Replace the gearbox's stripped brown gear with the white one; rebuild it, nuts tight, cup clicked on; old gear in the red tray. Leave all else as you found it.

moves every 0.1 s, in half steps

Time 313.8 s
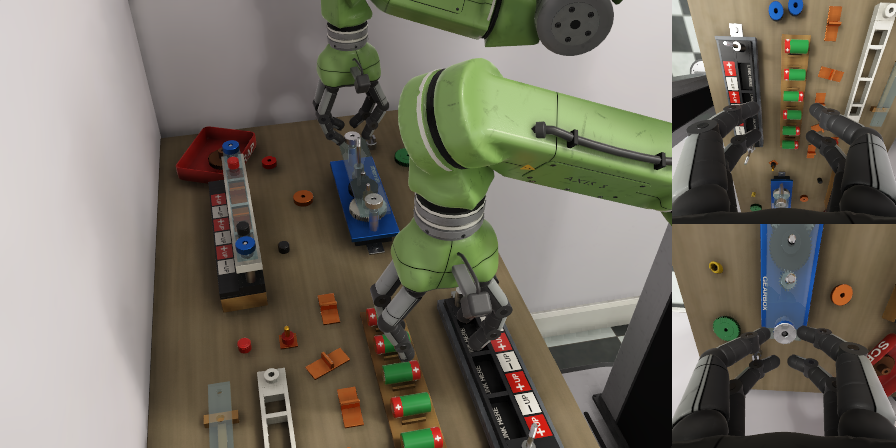C541 R498651477500600500407500464028t518478646i518522646m482513644r482486644e574599466 L520635360500600499401500483055t518536646i518464646m482464647r482536646e595590366

R487498491500394500500m500509502r500492502
R489498489500394502500m500507502r500494502
R491498487500394502500
R495498486500394500500r500498501
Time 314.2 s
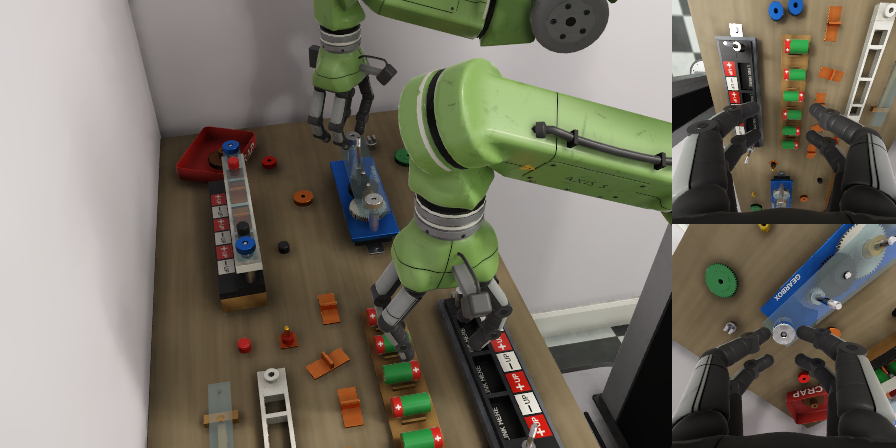C541 R496651475500600500456500410028t518478646i518522647m482521646r482479646e572598466 L520635360500600499401500483055t518536646i518464646m482464647r482536646e595590366

R497500486500400500500
R499500490500434500500
hold
R502498500500496500500r500499500
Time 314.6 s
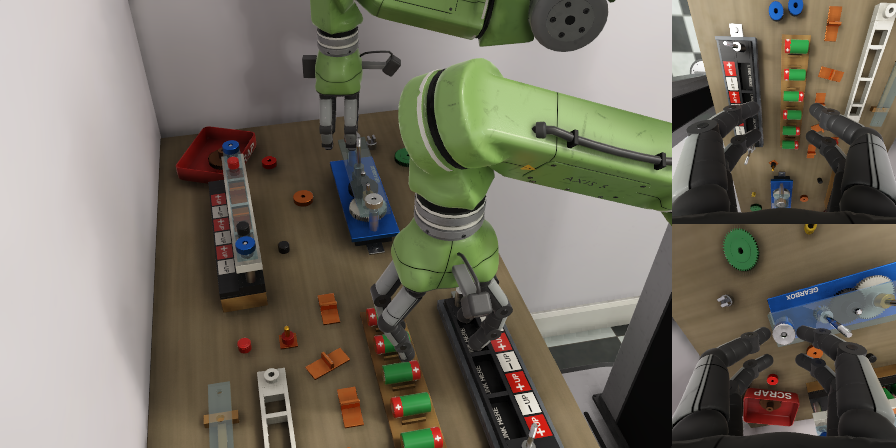C541 R495651473500600500493500400028t518478646i518522647m482521646r482478646e572597466 L520635360500600499401500483055t518536646i518464646m482464647r482536646e595590366

R502498500
Rt501503500i500497500m500499500r500502500
Rt501505500i500495500m500496501r500504500
Rt500505500i500495500
Rt500505500i500495500m500496500r500504500
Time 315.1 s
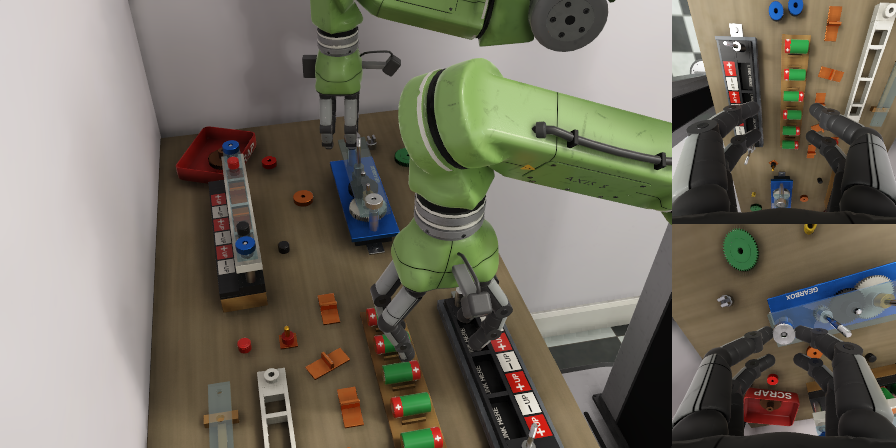C541 R495651473500600500493500400021t519482647i518519647m482518647r482481646e572597466 L520635360500600499401500483055t518536646i518464646m482464647r482536646e595590366

Rt499500500i500500499m500495500r500504500
Rt500499500m500494500r500504501
Ri500500499r500504500
Rm500495500r500505500
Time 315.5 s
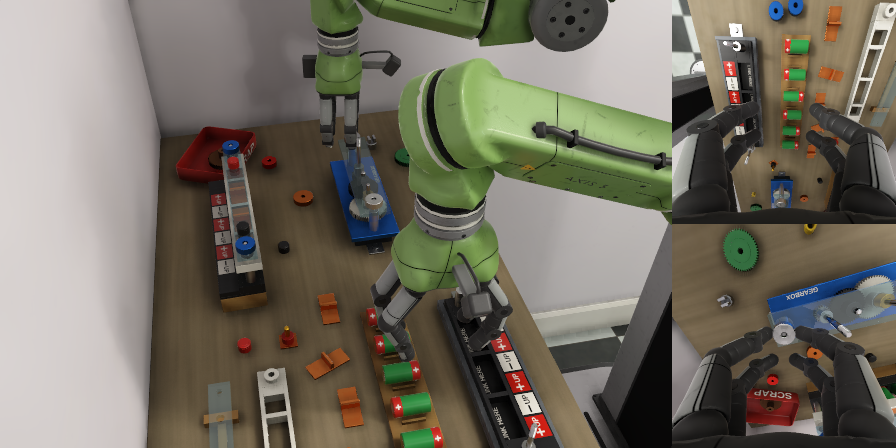C541 R495651473500600500493500400022t518481647i518520646m482513647r482486647e572597466 L520635360500600499401500483055t518536646i518464646m482464647r482536646e595590366

Rm500494500r500506500
Rm500494500
Rm500494500r500505500
Rm500495500r500506500
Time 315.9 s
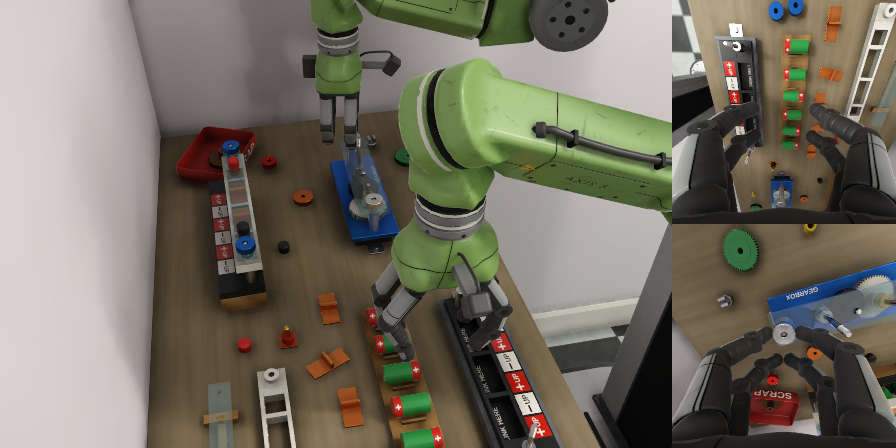C541 R495651473500600500493500400022t518481647i518520646m482507647r482491647e572597466 L520635360500600499401500483055t518536646i518464646m482464647r482536646e595590366

Rt500505498i500494498m500494497r500506497
Rt500515494i500481493m500482489r500518490
Rt500523490i500469485m500470480r500529481
Rt500524488i500467482m500468478r500531479
R502498500500504500500i500467482r500531479
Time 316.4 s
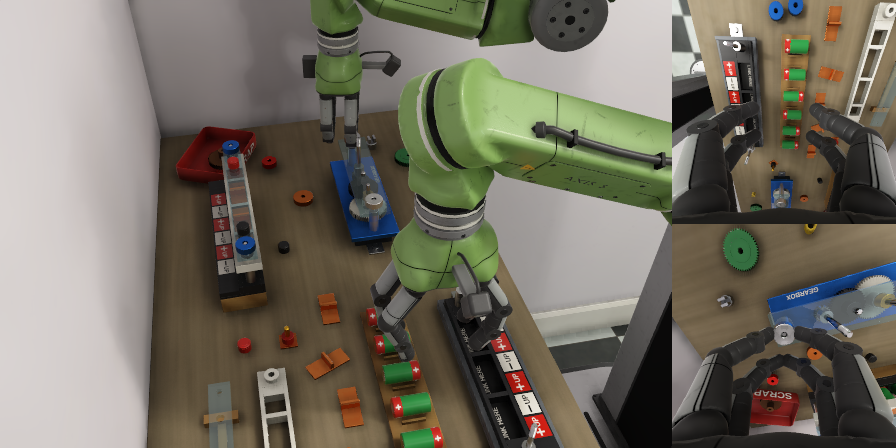C541 R495651474500600500493500400017t518484646i518517646m482504645r482494645e572597466 L520635360500600499401500483055t518536646i518464646m482464647r482536646e595590366

R502498504500524500500
R503496506500544500500
R505496508500556500500r500531480
R505496508500556500500
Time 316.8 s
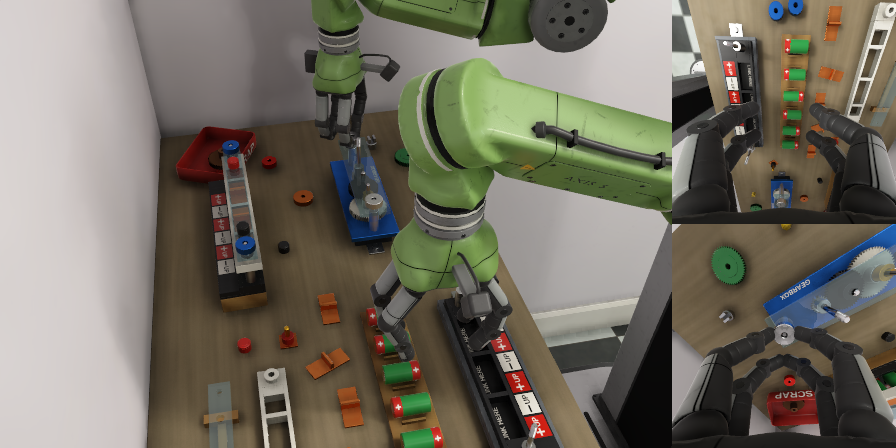C541 R496651475500600500463500407017t518484646i518517646m482504645r482494645e572597466 L520635360500600499401500483055t518536646i518464646m482464647r482536646e595590366

R505496506500544500500
R504496504500530500500
R504496502500522500500
R502498502500520500500
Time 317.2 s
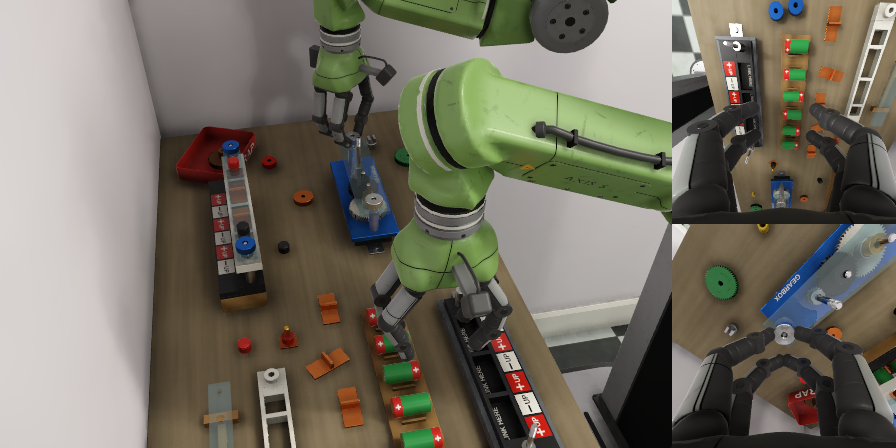C541 R496651476500600500444500417017t518484646i518517646m482504645r482494645e572598466 L520635360500600499401500483055t518536646i518464646m482464647r482536646e595590366

R502498502500520500500
R502498498500494500500
hold
hold
